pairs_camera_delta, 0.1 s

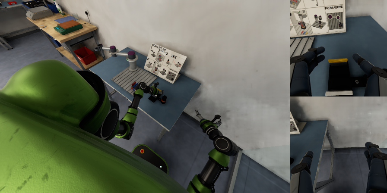R 422 143 658, 49 -23 84, 81 49 -33, 126, tips 0 -75 146, 12 74 147, -12 74 147. L 138 -81 940, 54 -24 80, 70 66 -27, 70, tips 0 44 145, 12 -42 146, -12 -43 147. Base. Camera 1628, 0 -56 -83

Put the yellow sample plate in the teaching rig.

R: position x=+0 y=+0 z=+0 thumb thumb_x=+0 thumb_y=+0 thumb_z=+0 index index_x=+0 index_y=+0 index_z=+0 middle middle_x=+0 middle_y=+0 middle_z=+0 | L: position x=+0 y=+7 z=+12 rotation rx=+0.0 ry=+0.4 rz=-0.3 thumb thumb_x=+0 thumb_y=+0 thumb_z=+0 index index_x=+0 index_y=+0 index_z=+0 middle middle_x=+0 middle_y=-1 middle_z=+0
